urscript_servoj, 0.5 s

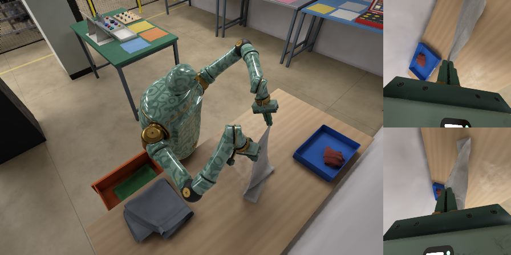R joints 86 27 -41 107 122 -139 -153, 532 -119 1165, 44 28 -86, -90 9 -43, 3. L joints 145 30 -120 104 127 -74 -3, 533 118 1163, 44 -9 -89, -90 -1 -44, 3. Torso joints 307. Base. Camera 586 -678 1975, -36 55 -75, 87 48 -6
servoj([1.4923, 0.4775, -0.7206, 1.8615, 2.1281, -2.4282, -2.6640]) # right
rq_move(249) # right
servoj([2.5366, 0.5164, -2.0938, 1.8134, 2.2152, -1.2900, -0.0476]) # left
rq_move(249) # left
set_torso([0.307])
set_base([0.000, 0.000, 0.0000])

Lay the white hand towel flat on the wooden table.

servoj([1.3618, 0.5701, -0.7454, 2.0947, 2.1827, -2.3947, -2.5612]) # right
rq_move(255) # right
servoj([2.5359, 0.5605, -2.1384, 2.0485, 2.1484, -1.2189, 0.0967]) # left
set_base([0.000, 0.000, 0.0001])
